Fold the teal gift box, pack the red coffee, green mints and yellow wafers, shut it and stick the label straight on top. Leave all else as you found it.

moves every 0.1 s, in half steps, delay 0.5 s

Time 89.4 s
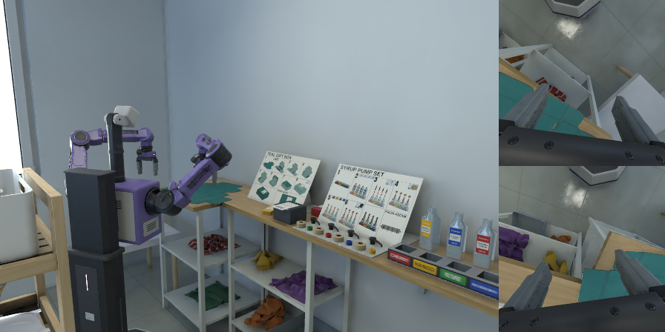C511 R439618734500600500407500536094e465567654 L353614774500600500407500536094e282561730

hold
B500500503
B500500512
B500500525
R496500502 L496500502 B500500538
B500500548
L496500500 B500500557
R498498501 B500500565
B500500571
B500500575
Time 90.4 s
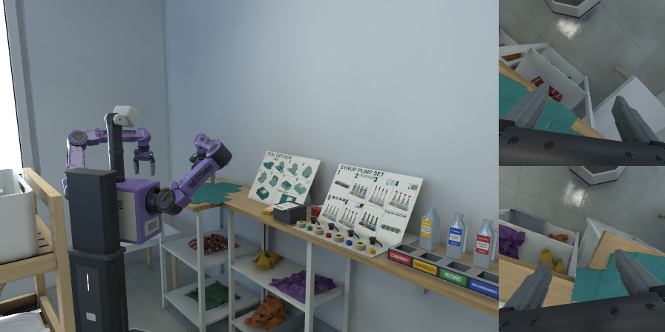C511 R434618740500600500405500530094e464567662 L345614774500600500405500530094e276561725

R498500501 L497500499 B500500578
B500500578
B500500575
B500500571
B500500565
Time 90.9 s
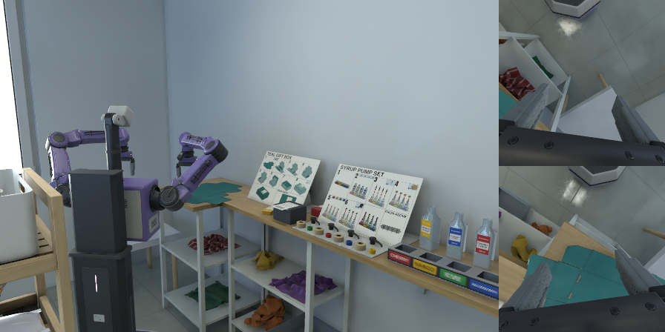C511 R407618758500600500400500506094e456567690 L313614769500600500400500506094e259561705

B500500557
R502500499 B500500547
L503500501 B500500537
B500500525
R504500500 B500500513
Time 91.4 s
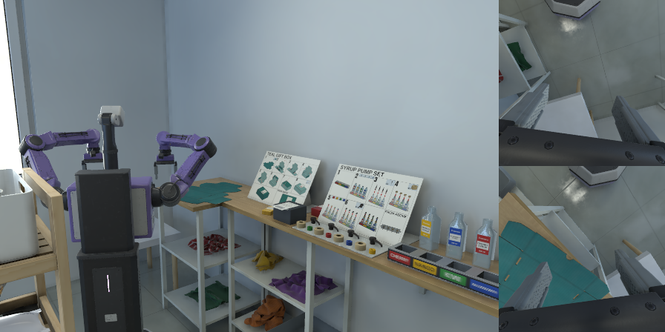C511 R374618770500600500402500478094e440567718 L281614754500600500402500478094e246561678

L503498503 B503500503
B511500500
L502500504 B522500499
B532500500
B542500500
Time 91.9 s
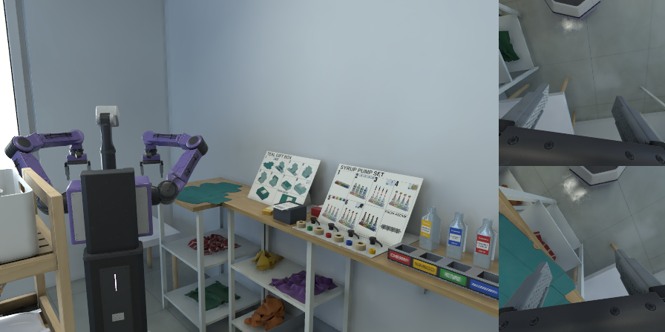C511 R359618772500600500406500467094e431567728 L268614746500600500406500467094e243561666

R499502503 B551500501
B557500501
B562500501
B566500501
B567500501
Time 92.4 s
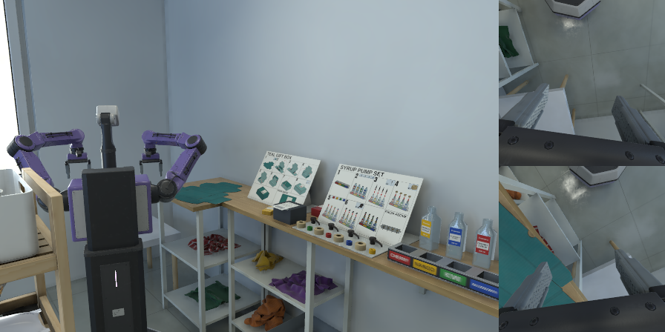C511 R355618785500600500406500466094e426567741 L264614758500600500406500466094e238561678

B567500501
B564500501
B560500501
B554500501
B547500501
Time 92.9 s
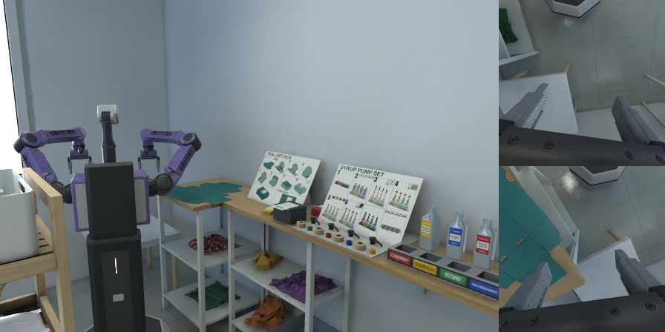C511 R344618813500600500406500466094e417567766 L253614786500600500406500466094e229561703

B538500501
B528500501
B517500500
hold
B500500495
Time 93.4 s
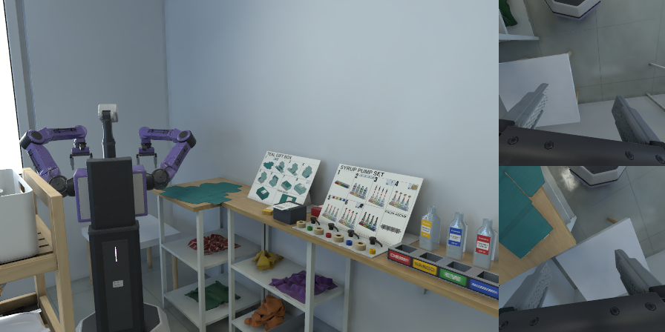C511 R332619846500600500406500466094e404567802 L241614819500600500406500466094e216561738

B499500488
B500500479
B500500470
B500500463
R504500498 B500500456
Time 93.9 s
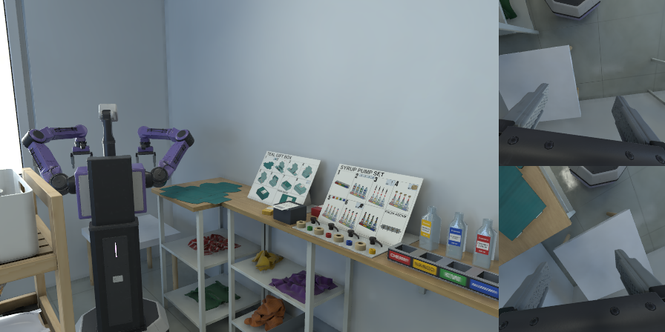C511 R329618853500600500406500466094e401567810 L238614827500600500406500466094e214561746

L504498498 B500500449
B500500442
B500500437
B500500432
R502498499 B500500427
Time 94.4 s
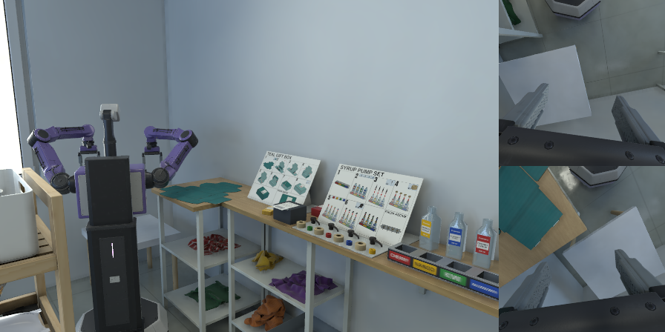C511 R342618852500600500403500476094e408567803 L249614834500600500403500475094e216561755

B500500424
L502500499 B500500421
B500500419
B500500417
B500500417
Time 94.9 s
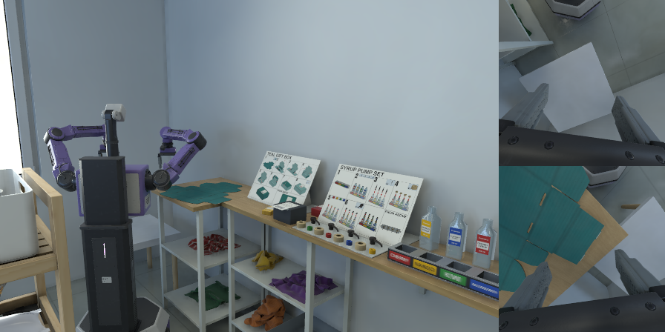C511 R374618841500600500400500502094e425567775 L279614849500600500400500501094e228561782

B500500417
B500500418
B500500420
B500500423
B500500427
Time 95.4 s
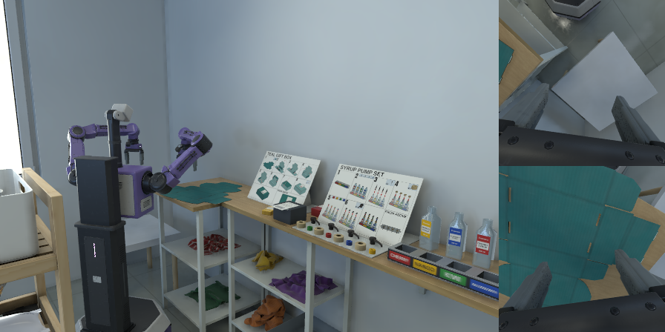C511 R406618820500600500405500532094e435567741 L318614855500600500405500531094e249561808

B500500431
B500500436
B500500442
R498500501 B500500449
L498500501 B500500456
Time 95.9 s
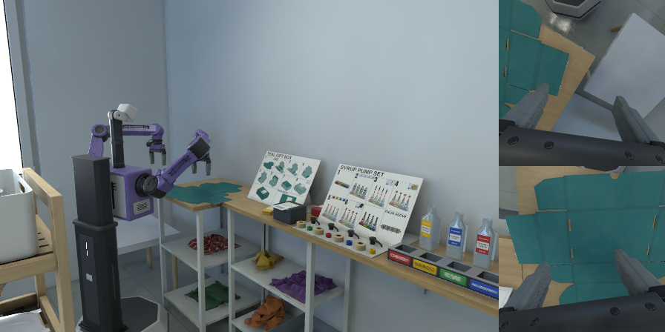C511 R428618793500600500417500556094e435567712 L352614851500600500417500556094e270561822

B500500463
B500500470
R499500503 B500500478
L498500501 B500500487
L497500503 B500500495
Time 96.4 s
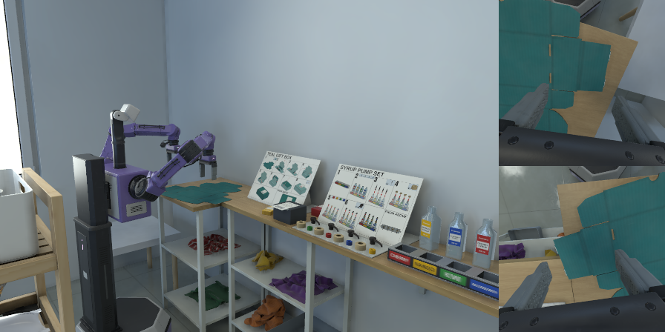C511 R439618767500600500431500573094e428567686 L379614840500600500431500573094e293561831

hold
hold
hold
R500500500
hold
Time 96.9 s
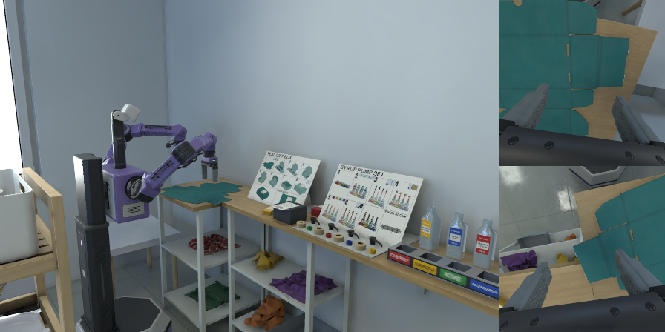C511 R442618757500600500438500578094e424567675 L388614835500600500438500578094e304561833

hold
R477504512500472494500 L513508499500524494500
R454508524501444487500 L526518495501550487500
R439510535500426480500e507504512 L534524494500568480500
R436510538500422478500e509506516 L534524494500570478500
R436510538500422480500e510506519 L534524494500570478500
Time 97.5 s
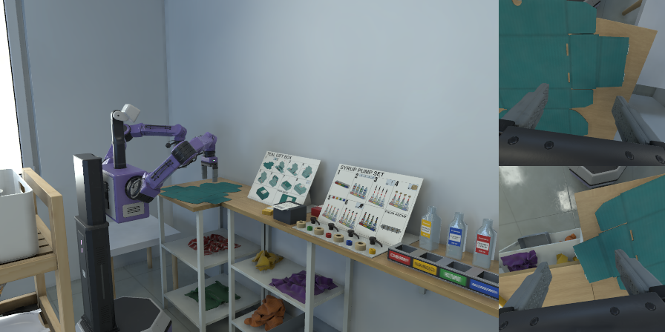C511 R442618757500600500438500578094e424567675 L388614835500600500438500578094e304561833

R435510536499420481500e509506520 L535524491500570480500
R435510536499422481500e509506522 L535524490500570480500
R436512538500422480500 L535524490499570481500
R434510539501422482500 L534524492498570479500
R434510539501422482500 L534522492500570478500e514550529
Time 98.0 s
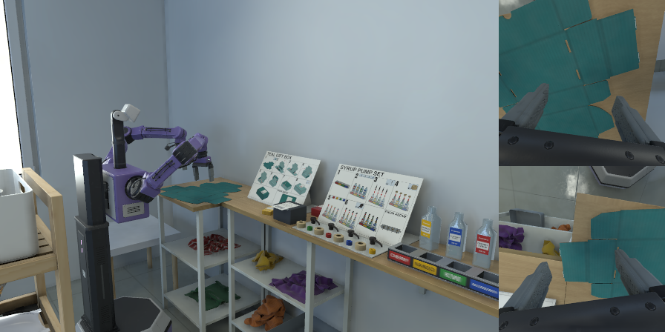C511 R433620763510599502413508548094e424568678 L393618834510600498470505595094e304566839

R432510540501422482500 L533522490500570478500e515550526
R432512540500422480500 L531522491500564480500e518546523
R432512540500422480500 L521516493499544487500
R435510536499426483500e515518539
R456506523500450489500
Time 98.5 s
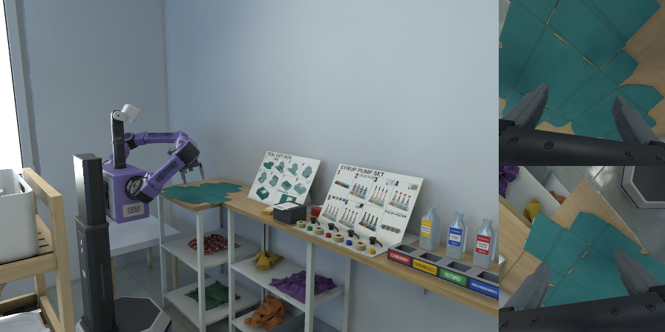C511 R416623772522597513405524482094e427569685 L402624832522597487531505595094e307578847

R478502509500476496500
hold
hold
hold
R494530481 L513544490500502500500
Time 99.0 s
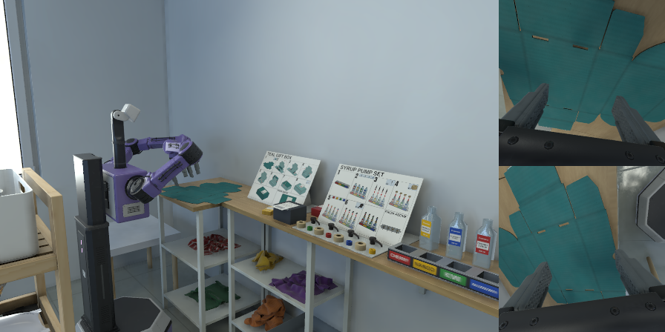C511 R403625780525593526433536435094e429571692 L407627831526594478563501577094e309585850

R488560462500504500500 L524586479500504500500
R484582448e517522478 L528608475500504500500
R484580448500504500500e516522482 L524596479
R487556464 L514576487501502497500
L506558493
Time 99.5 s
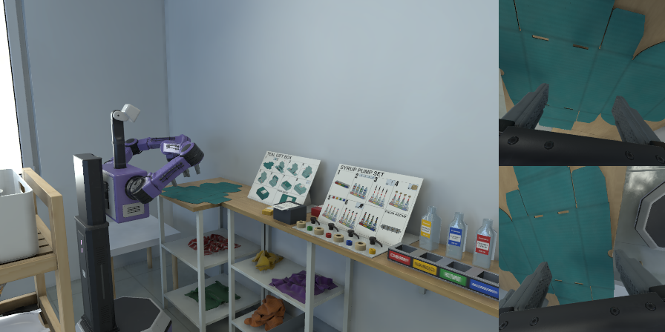C511 R400625781524593529441537428094e430572693 L407627831526594478563500577094e310585850

L501534497
R500500500 L499516498500500500500
L492510492
L484510487e487506505
L477510482e483506507
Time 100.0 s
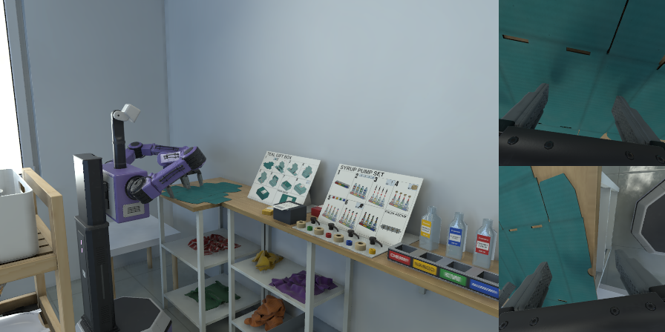C511 R397640772525593529440538430094e432576690 L412647826526594478565500576094e315591851

L474510480
L474510480
L474510479
L475510478
L476510480
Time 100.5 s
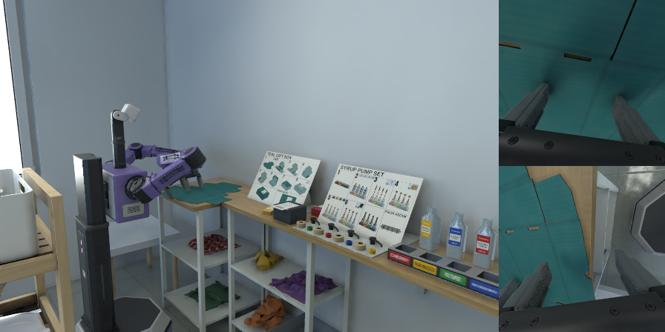C511 R397641772525593528439537430094e432576690 L411650825526594478565500576093e314592852

hold
L494510496
hold
hold
hold
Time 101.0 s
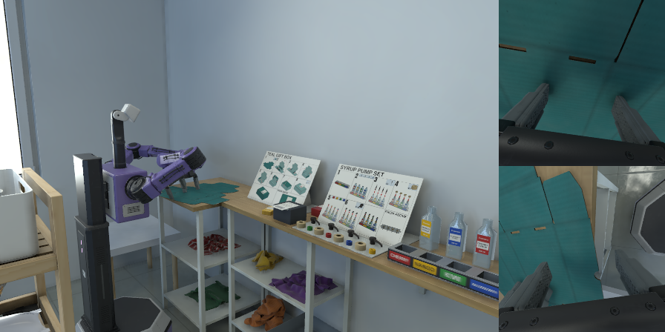C511 R397641772525593528439537430094e432576690 L406650821526594477565500576093e310591853

hold
hold
R503500501
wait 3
R510516509
R518532516
R525544522500498500500
R525544522
R525544522500496500500
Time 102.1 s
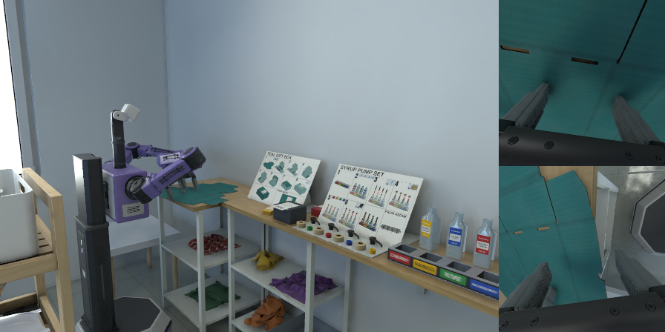C511 R397641772525593528440537430094e432576690 L404650820526594478565500576093e309591853

R522536521e514530513
R516504517
R508470509501500502490
R505452507497500503500
R508452509492500508481
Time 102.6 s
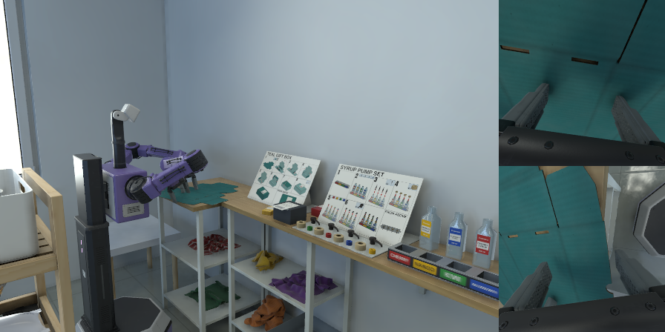C511 R401648775524593528440537429094e434580692 L404650820526594478565500576093e309591853

R509462511486500513500
R508468514483502516480
R510478513481502517500
R511484515481502517479e499502529
R511490517479500518500
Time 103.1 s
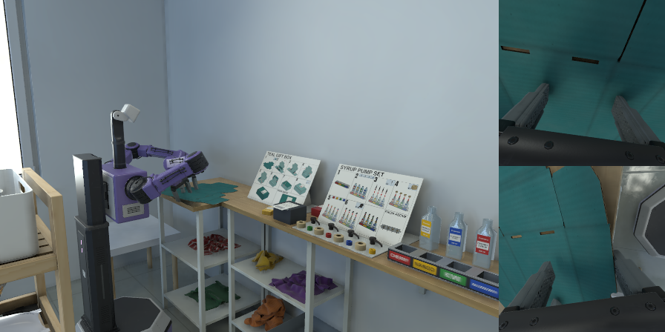C511 R404645778522594526441534427066e435581693 L405650820526594478565500576093e309591853

R511494517479500518483
R513498514481500517500
R509502511483502516495
R508504509479502518495
R507508506474504522500 L501506502
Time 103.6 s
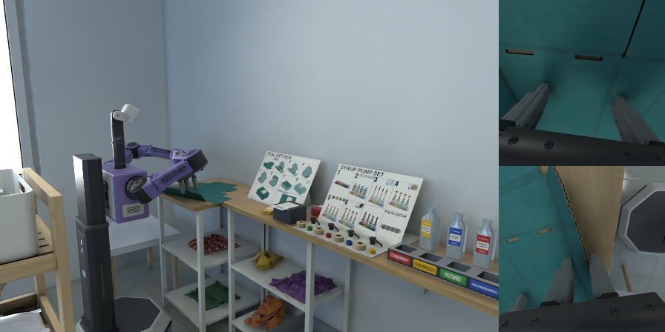C511 R405640780509599511437515424026e434580698 L405650820526594478565500576093e309591853

R509508505463504531500 L504482509498498501500
R509508505453504537500e486518573 L508456525494492500500
R508508503446504542500 L498438553482484499500
R503506503447504544500 L484436581468474501500
R498506501448502542500 L469442602454468500500e441530519
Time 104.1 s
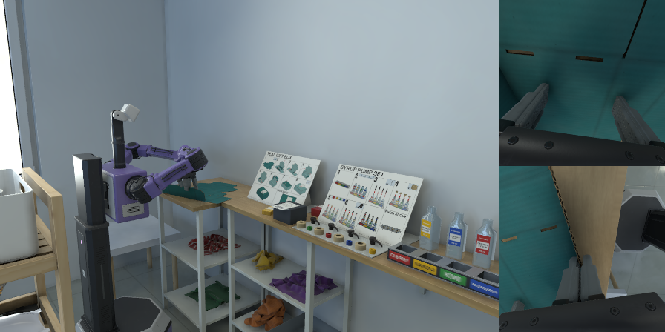C511 R407639783499600498438498422007e433580703 L404650820526594477565500576094e309591853

R495506498452502540500 L464450611448466500500e442538518
R494508496458500535500 L469460606444466502500
R495510493465500530500 L478466596442466503500
R495510493471500523500 L488474583441466505500
R496508495479500518500 L494482572440466508500
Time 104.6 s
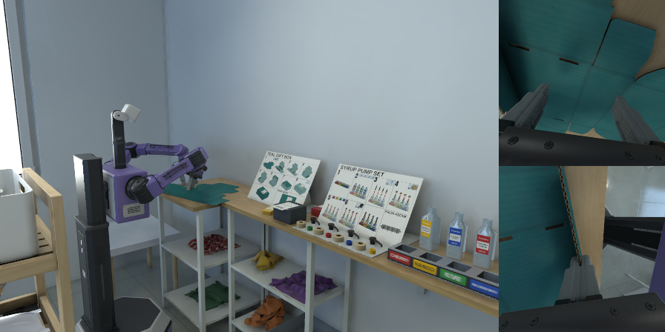C511 R409640784468586461445449434003e428584722 L403638833530589465554514583094e302592855

R497506499489500509500 L503490559437470509500
L512498549435472510500
L523508538434474513500
L530514529432474514500
L534518525432474514500
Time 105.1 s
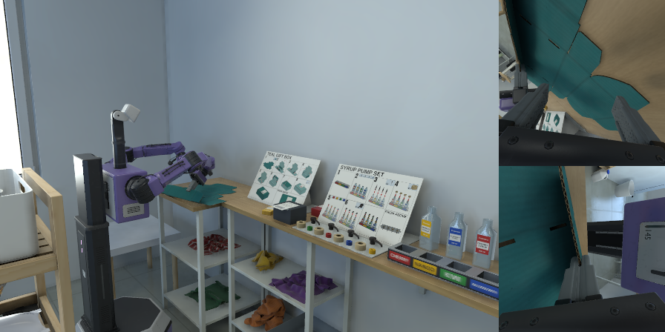C511 R408642783451564441459423451003e421588735 L398631854541567439530554579094e297599857

L536518524432474514500
L536518524430476514500
R498500496500500500500 L534518525434478513500
R495494493511500489500e514482472 L525514518454484509500
R491488489527500478500e523456442
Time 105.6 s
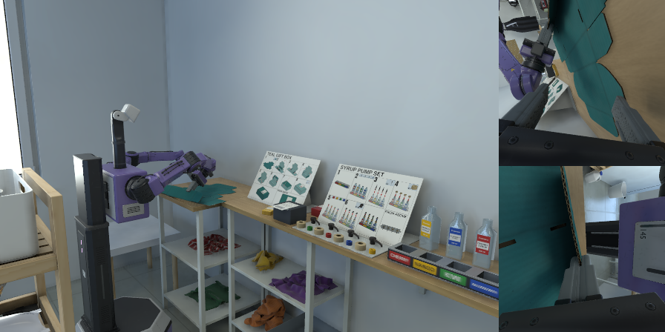C511 R408642783450562440460422452003e420588736 L401632863550538422510587549094e304606857

R489480483543500464500e532442411
R486476482553498456500e529438394
R485468485551500457500e520444398
R486460488543502464500e507450414
R483452492532504473500e496458434
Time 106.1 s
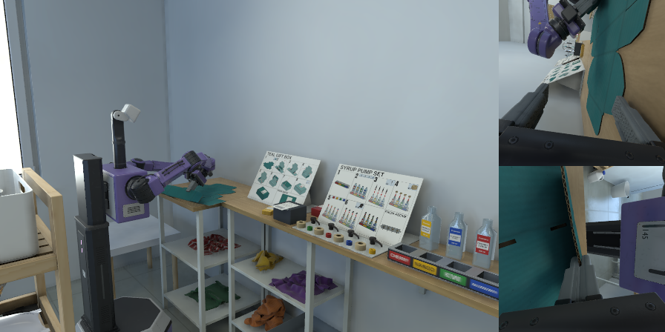C511 R407641783454569444455428447003e422585731 L409636868561505421497600504094e313618856

R482444494522508480500
R477438497515512485500
R476434499509514492500
R474432500507516495500
R473432503505516496500
